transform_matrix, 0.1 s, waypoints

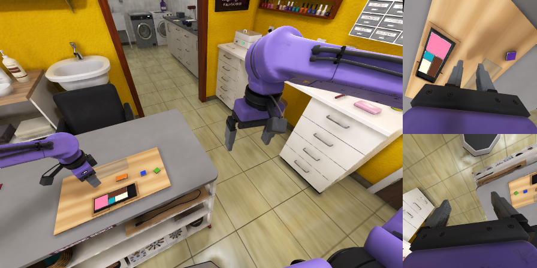R 377 -193 324, 0 0 -100, 0 100 0, 94. L 521 343 59, -1 0 -100, 79 61 0, 33. Base. Camera 130 -16 624, 70 -14 -70, -20 -98 0
right matrix: -1.000 0.000 0.002 0.377 0.000 1.000 0.001 -0.193 -0.002 0.001 -1.000 0.324; gripper: 0.094
left matrix: -0.610 0.793 -0.006 0.521 0.793 0.610 0.000 0.343 0.004 -0.005 -1.000 0.059; gripper: 0.033
base: 0.000 0.000 0.000

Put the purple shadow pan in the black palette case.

right matrix: -1.000 0.000 0.001 0.378 0.000 1.000 0.001 -0.193 -0.001 0.001 -1.000 0.323
left matrix: -0.811 0.585 0.002 0.572 0.585 0.811 0.006 0.416 0.002 0.006 -1.000 0.047
base: 0.001 0.000 0.001
